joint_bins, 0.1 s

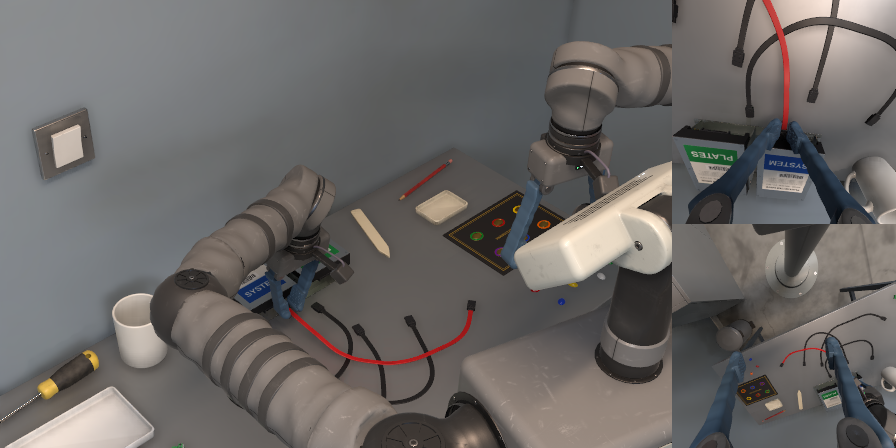R joints 114 40 -73 127 -102 130 -133, 312 -133 344, 0 0 -100, 0 100 0, 124. L joints 88 23 -99 78 -126 92 -136, 644 115 50, 16 5 -99, -25 97 0, 10. Camera -537 614 1249, 70 -35 -63, -44 -90 1

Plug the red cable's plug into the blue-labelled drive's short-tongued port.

128 128 128 128 128 128 128 255 128 128 128 128 128 128 128 0
